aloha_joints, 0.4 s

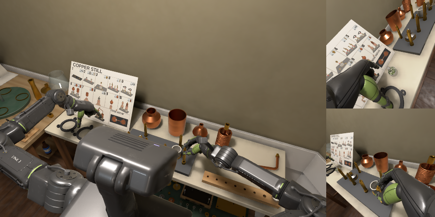R joints 85 50 -96 117 -118 30 -97, 457 -18 120, -16 68 -72, 97 23 0, 7, tips 15 35 124, 24 57 125, 6 57 125, -10 43 56, -22 42 51. L joints 56 87 -55 88 108 -59 -34, 451 488 107, 0 0 -100, -87 49 0, 72, tips 15 12 123, 15 -106 124, 6 -44 75, -10 -40 66, -21 -39 60. Torso joints 410. Base. Camera -141 -159 909, 69 29 -67, 39 -92 1
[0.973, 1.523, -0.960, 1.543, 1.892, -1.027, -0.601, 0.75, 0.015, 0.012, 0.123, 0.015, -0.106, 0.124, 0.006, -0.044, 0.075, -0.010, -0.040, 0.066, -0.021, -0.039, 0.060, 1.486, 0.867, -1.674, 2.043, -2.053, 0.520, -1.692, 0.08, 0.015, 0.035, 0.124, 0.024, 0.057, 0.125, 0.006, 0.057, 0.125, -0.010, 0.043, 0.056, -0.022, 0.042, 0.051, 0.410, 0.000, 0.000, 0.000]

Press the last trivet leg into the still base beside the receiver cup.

[0.856, 1.507, -1.016, 1.352, 2.072, -0.962, -0.938, 0.74, 0.015, 0.012, 0.123, 0.015, -0.106, 0.124, 0.006, -0.044, 0.075, -0.010, -0.040, 0.065, -0.021, -0.039, 0.060, 1.487, 0.868, -1.674, 2.043, -2.051, 0.519, -1.694, 0.00, 0.016, 0.048, 0.119, 0.022, 0.052, 0.123, 0.006, 0.049, 0.122, -0.010, 0.043, 0.056, -0.021, 0.041, 0.051, 0.410, 0.000, 0.000, 0.000]
